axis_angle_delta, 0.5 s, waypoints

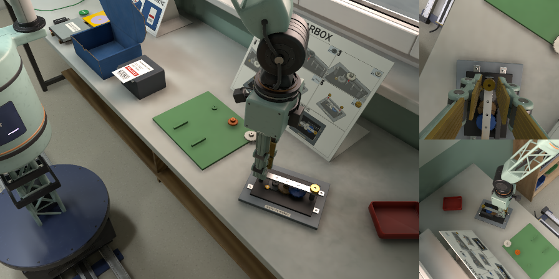R 705 459 80, 0 0 -100, -36 93 0, 28. Camera 1051 0 757, -53 44 -72, 64 77 0

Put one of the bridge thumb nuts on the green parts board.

position: 0.0 0.0 0.0; rotation: 0.00 0.00 -1.00 28.9; gripper: 2.8
